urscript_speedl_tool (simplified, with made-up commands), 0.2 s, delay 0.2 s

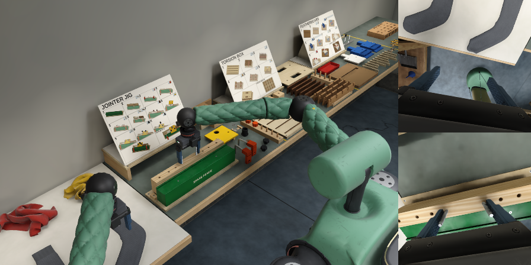R -79 1144 1441, 0 100 0, 72 0 69, 97. L -301 991 847, 0 100 0, 72 0 70, 110. Base. Camera 1264, -2 58 82, 100 3 0

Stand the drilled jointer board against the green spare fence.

right: speedl(in_tool([-0.005, 0.003, 0.027, 0.00, 0.00, 0.00]), a=5)
right: rq_move(63)
left: speedl(in_tool([0.000, 0.000, 0.000, 0.00, 0.00, 0.00]), a=5)
left: rq_move(0)
set_base([0.000, 0.000, 0.00])
